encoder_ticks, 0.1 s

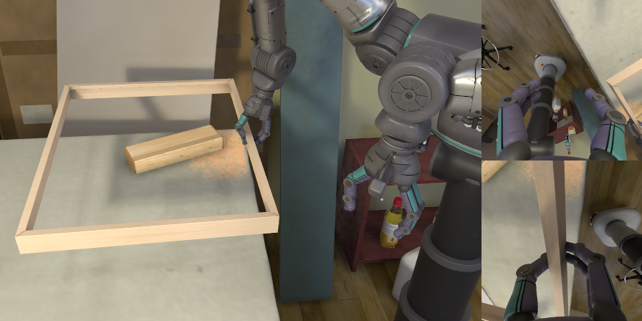R joints 146 29 -61 142 -58 28 -147, 122 -389 133, 19 -14 -97, -77 59 -24, 2, tips 0 -7 95, 8 7 96, -8 6 96. L joints 115 6 79 88 116 80 -6, 309 -38 266, 1 -6 -100, 11 -99 6, 51, tips 0 33 96, 8 -29 97, -8 -29 97. Torso joints 492. Camera 726 118 630, -62 -54 -57, -66 75 0
3705,2373,1350,3664,1391,2367,376,2,0,-7,95,8,7,96,-8,6,96,3356,2117,2950,3051,3363,2960,1984,51,0,33,96,8,-29,97,-8,-29,97,492

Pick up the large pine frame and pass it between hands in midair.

3746,2301,1383,3661,1267,2321,453,0,0,23,68,8,-20,77,-8,-20,78,3338,2126,2938,3027,3350,2938,1984,47,0,29,96,8,-29,96,-8,-29,96,493
